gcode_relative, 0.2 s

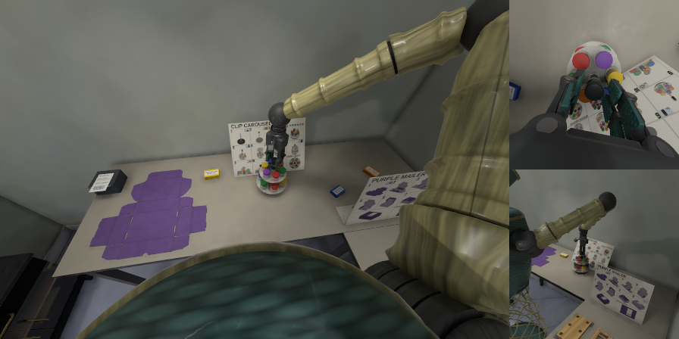R 653 -213 211, 0 0 -100, 79 61 0, 42. Base. Camera 126 -15 782, 64 -13 -76, -19 -98 0

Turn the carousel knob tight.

G91 G1 X0.0 Y0.0 Z0.0 A0.0 B0.0 C0.2 S21.0
